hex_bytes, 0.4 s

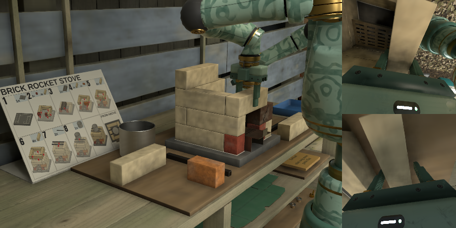R 325 491 1712, -1 100 -1, 62 1 79, 76. L 250 335 1334, 0 100 0, 78 0 -62, 49. Base. Camera 528, 0 27 96, 100 0 0

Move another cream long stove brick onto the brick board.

7F57EE6507F87FA7D64F578A8586E3800800800A66800800800
